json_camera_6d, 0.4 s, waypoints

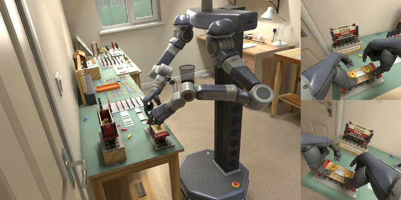R 18 75 1216, 21 97 10, -95 23 -23, 24, tips 15 20 124, 15 75 125, 6 43 75, -10 40 66, -21 39 60. L 39 101 1157, -5 59 81, 95 -23 23, 41, tips 15 -18 124, 23 -74 125, 6 -75 125, -10 -40 66, -21 -39 60. Base. Camera 719, -11 -89 -43
{"right": {"position": [0.018, 0.075, 1.216], "rotation": [0.248, 0.043, -0.968, -0.946, 0.229, -0.232], "gripper": 0.024, "thumb": [0.015, 0.020, 0.124], "index": [0.015, 0.075, 0.125], "middle": [0.006, 0.043, 0.075], "ring": [-0.010, 0.040, 0.066], "little": [-0.021, 0.039, 0.060]}, "left": {"position": [0.039, 0.101, 1.157], "rotation": [-0.316, -0.775, 0.547, 0.947, -0.226, 0.227], "gripper": 0.041, "thumb": [0.015, -0.018, 0.124], "index": [0.023, -0.074, 0.125], "middle": [0.006, -0.075, 0.125], "ring": [-0.010, -0.040, 0.066], "little": [-0.021, -0.039, 0.060]}, "base": [0.000, 0.000, 0.000]}

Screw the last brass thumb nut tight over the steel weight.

{"right": {"position": [0.019, 0.079, 1.220], "rotation": [0.185, -0.184, -0.965, -0.948, 0.224, -0.224], "gripper": 0.019, "thumb": [0.015, 0.024, 0.124], "index": [0.015, 0.068, 0.125], "middle": [0.006, 0.043, 0.074], "ring": [-0.010, 0.040, 0.066], "little": [-0.021, 0.039, 0.059]}, "left": {"position": [0.038, 0.101, 1.160], "rotation": [-0.319, -0.620, 0.717, 0.948, -0.225, 0.227], "gripper": 0.031, "thumb": [0.016, -0.028, 0.123], "index": [0.023, -0.068, 0.125], "middle": [0.006, -0.069, 0.125], "ring": [-0.010, -0.040, 0.065], "little": [-0.021, -0.039, 0.059]}, "base": [0.000, 0.000, 0.000]}
